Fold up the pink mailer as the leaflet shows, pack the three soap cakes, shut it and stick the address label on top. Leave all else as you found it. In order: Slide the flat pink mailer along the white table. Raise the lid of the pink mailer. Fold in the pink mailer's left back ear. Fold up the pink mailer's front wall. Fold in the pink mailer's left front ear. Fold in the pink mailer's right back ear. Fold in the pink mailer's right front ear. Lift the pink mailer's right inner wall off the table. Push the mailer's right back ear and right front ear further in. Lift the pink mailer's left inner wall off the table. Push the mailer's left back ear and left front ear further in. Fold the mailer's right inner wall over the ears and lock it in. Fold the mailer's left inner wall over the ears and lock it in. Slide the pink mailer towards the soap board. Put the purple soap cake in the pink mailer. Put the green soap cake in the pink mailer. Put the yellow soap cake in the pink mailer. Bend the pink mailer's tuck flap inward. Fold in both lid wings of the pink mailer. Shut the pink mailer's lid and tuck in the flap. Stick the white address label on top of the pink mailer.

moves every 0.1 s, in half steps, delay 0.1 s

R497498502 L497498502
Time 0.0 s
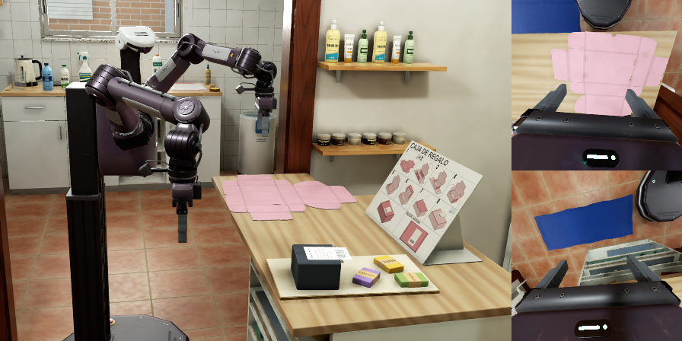C517 R457639570500600500488500599110e402559622 L508616746500600500488500599110e441548787

R497494502 L497494502
R497484502e506488499 L497486502e503488494
R497470502e505474497 L497472502e504474495
R497458502e506462499 L498460504e503464494
R498450504e509458499 L498450504e500460488
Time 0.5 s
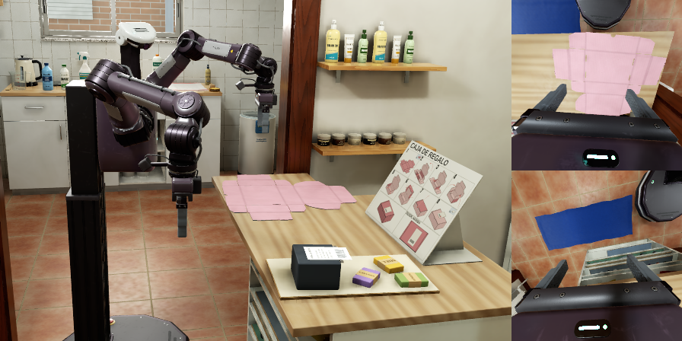C517 R457633570500600500488500599110e402554622 L508610746500600500488500599110e440542787

R498446504e509456499 L497448502e499458487
R498450501e509458499 L497452502e500460488
R498456501e508460498 L497458502e502462492
R499456503e506460499 L497456502e502462492
R498456504e506460499 L497458502e503462494
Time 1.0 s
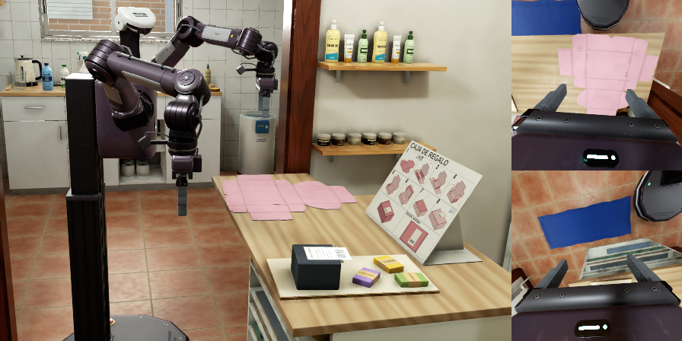C517 R457621570500600500488500599110e402544623 L508598746500600500488500599110e440532786

R497456502e506460499 L495458503e501462495
R497458502e506462499 L495458503e501462495
R498458504e506462499 L497458502e502462492
R498458504e505462497 L497460502e503464494
R497462502e505464497 L497464502e505464497
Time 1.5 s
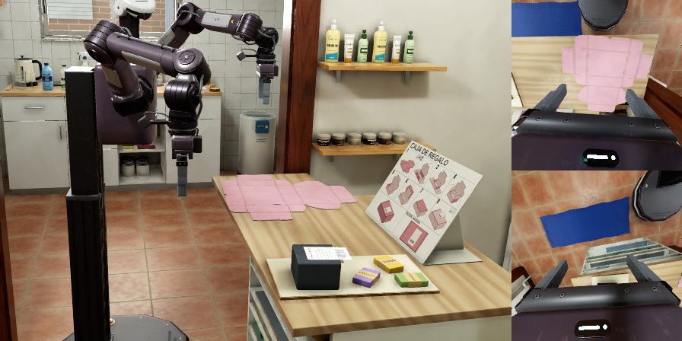C517 R457610570500600500488500599110e402532623 L508586746500600500488500599110e440521786

R497472502e504468495 L498474504e507468500
R497486502e506484494 L498486504e506484499
hold
hold
hold
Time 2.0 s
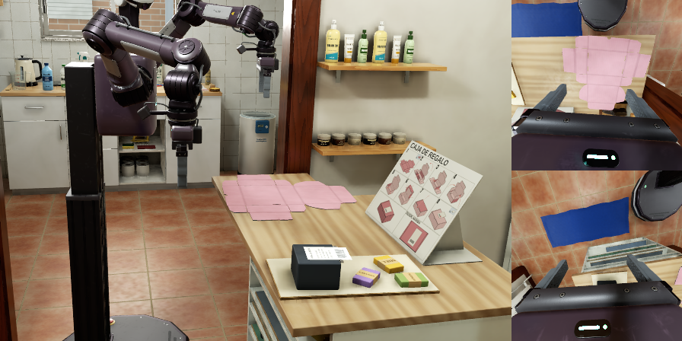C517 R457605570500600500488500599110e402525622 L508582746500600500488500599110e441514787

hold
L495498503
R498496504 B502496502
B506488506
B512477510
B517467514
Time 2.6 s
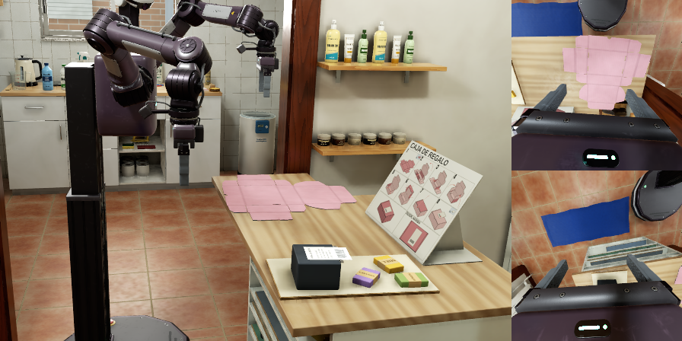C517 R461604569500600500487500599110e408525617 L509581746500600500487500599110e443514783

B521460517
B523456519
B524456519
B522459519
B519465516
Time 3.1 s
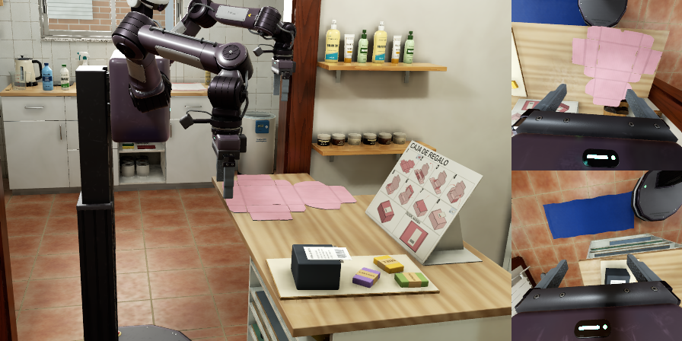C517 R489606552500600501480499598110e431525598 L525582731499600501481499598110e455514766

B514472513
B509482508
B504492504
hold
hold
